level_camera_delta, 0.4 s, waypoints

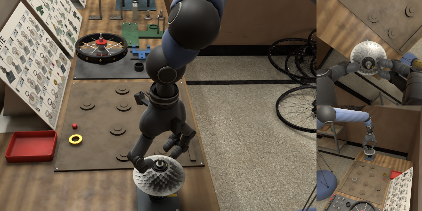R 31 589 541, 1 100 1, 76 -1 65, 46, tips 0 -35 158, 15 34 160, -15 33 160. Base. Camera 728, 3 62 79, 100 -4 0

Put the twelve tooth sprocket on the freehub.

R500483561500487500501t500499500i500501500m500501500 B500500500
